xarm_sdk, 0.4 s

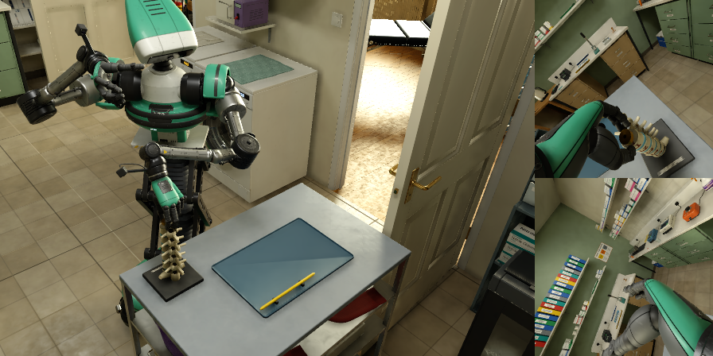R 512 44 700, 27 96 10, 94 -24 -24, 96, tips 15 -12 123, 21 106 124, 4 106 125, -13 107 122, -28 104 102. L 533 111 245, 0 -1 -100, -75 -66 1, 33, tips 16 -23 124, 24 -70 125, 6 -70 125, -10 -40 66, -21 -39 60. Base. Camera 1652 445 1190, -83 -2 -56, -5 100 5
right.set_servo_cartesian([512.2, 44.2, 700.4, -67.9, -74.8, -37.2])
right.set_gripper_position(850)
right.move_thumb(14.9, -12.0, 123.1)
right.move_index(21.1, 105.6, 124.2)
right.move_middle(3.9, 106.3, 125.3)
right.move_ring(-12.5, 106.7, 121.6)
right.move_little(-28.1, 104.4, 102.2)
left.set_servo_cartesian([533.5, 111.1, 245.2, 179.5, -0.3, -48.5])
left.set_gripper_position(291)
left.move_thumb(15.5, -22.6, 124.4)
left.move_index(24.1, -70.4, 125.4)
left.move_middle(6.5, -70.4, 124.8)
left.move_ring(-10.0, -40.4, 66.0)
left.move_little(-21.4, -38.7, 59.7)
base.move(0.0, 0.0, 0.0)

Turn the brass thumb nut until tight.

right.set_servo_cartesian([511.8, 45.2, 700.6, -68.0, -74.8, -37.2])
left.set_servo_cartesian([532.9, 112.2, 245.0, 179.5, 0.2, -47.5])
left.set_gripper_position(294)
left.move_thumb(15.4, -22.7, 124.4)
left.move_middle(6.5, -70.4, 124.7)
left.move_ring(-10.0, -40.5, 65.5)
left.move_little(-21.4, -39.2, 60.0)
